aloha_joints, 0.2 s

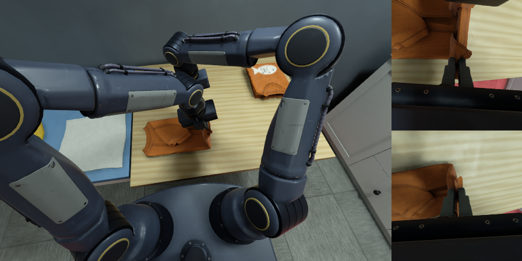R joints -12 41 24 88 -43 83 -129, 461 -85 140, -5 -27 -96, 0 -96 27, 6. L joints -45 30 0 110 -12 40 54, 348 -85 138, 11 -27 -96, 0 -96 27, 5. Torso joints 458. Base. Camera 39 -10 655, 49 -7 -87, -15 -99 0
[-0.785, 0.516, 0.002, 1.916, -0.211, 0.697, 0.941, 0.05, -0.204, 0.717, 0.420, 1.529, -0.751, 1.452, -2.245, 0.06, 0.458, 0.000, 0.000, 0.000]

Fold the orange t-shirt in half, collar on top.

[-0.694, 0.436, 0.025, 1.987, -0.170, 0.670, 0.844, 0.06, -0.291, 0.788, 0.410, 1.446, -0.758, 1.532, -2.199, 0.05, 0.458, 0.000, 0.000, 0.000]
